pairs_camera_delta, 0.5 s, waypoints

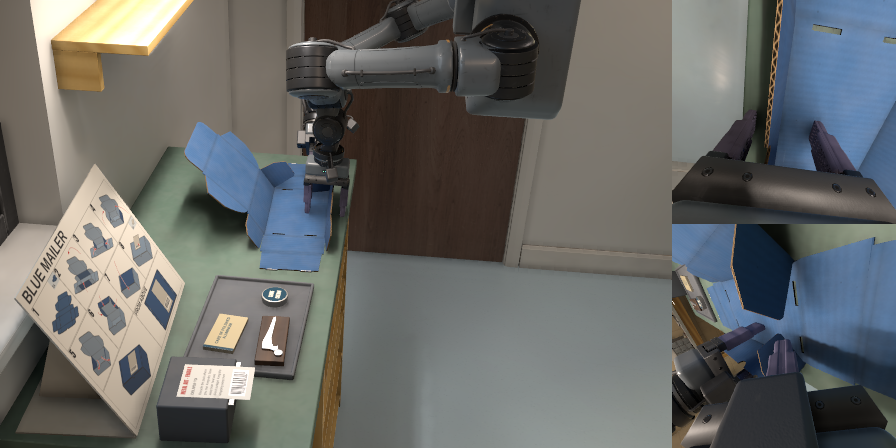R -52 -109 2035, -5 97 -24, 0 24 97, 0. L -25 -37 1962, -6 85 52, -99 -10 5, 70. Base. Camera 993, 3 -86 -51

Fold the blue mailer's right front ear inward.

R: position x=+20 y=+29 z=-23 rotation rx=+0.0 ry=+0.1 rz=+0.1 | L: position x=+3 y=+7 z=+4 rotation rx=+0.0 ry=+0.9 rz=-1.1 grip=+1 | base forward=+0 left=+0 turn_left=+0.0
